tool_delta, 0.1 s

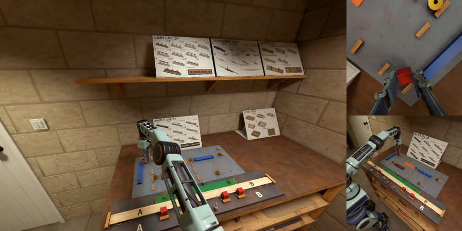R -202 635 677, 0 100 0, -33 0 -94, 29. Base. Camera 691, 0 39 92, 100 0 0

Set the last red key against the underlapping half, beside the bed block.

R500500500500500500488 B500500500
